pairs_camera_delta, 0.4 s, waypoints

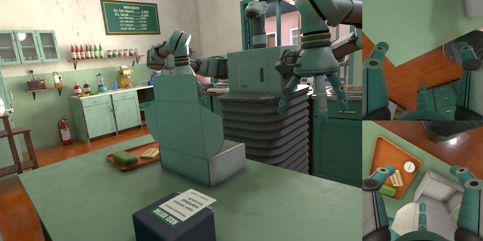R 21 -65 976, 11 97 23, 60 11 -79, 123, tips 0 -70 147, 60 35 147, -60 35 147. L 324 -23 600, 11 97 22, -68 -9 73, 142, tips 0 82 147, 71 -41 147, -71 -41 147. Base. Camera 350, -11 -97 -22

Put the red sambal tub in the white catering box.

R: position x=-46 y=+81 z=+29 rotation rx=+1.0 ry=+13.5 rz=+3.3 grip=-29 thumb thumb_x=+0 thumb_y=+10 thumb_z=+0 index index_x=-17 index_y=-9 index_z=-1 middle middle_x=+17 middle_y=-9 middle_z=-1 | L: position x=-1 y=+0 z=+0 rotation rx=+0.0 ry=+0.0 rz=+0.1 | base forward=+0 left=+0 turn_left=+0.0
